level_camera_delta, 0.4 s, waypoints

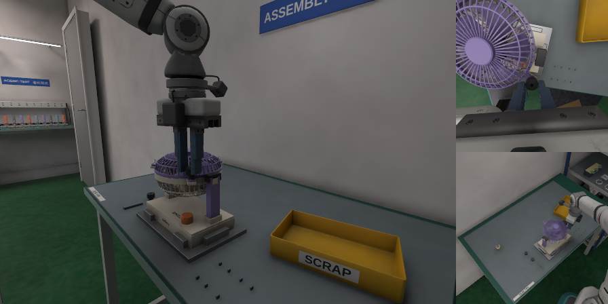R -70 106 401, 0 100 -1, 85 0 -53, 22. Base. Camera 275, 0 19 98, 100 -1 0

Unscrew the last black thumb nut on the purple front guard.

R504499500501399501487
